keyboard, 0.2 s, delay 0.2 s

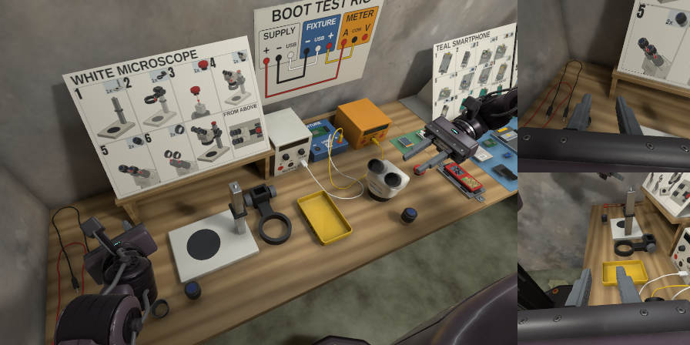R 370 524 465, -83 41 -38, -41 0 91, 34. L -305 537 289, -53 50 69, 79 0 61, 34. Base. Camera 762, -1 77 64, 100 1 0

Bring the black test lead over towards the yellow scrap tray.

B 3 23 0.1
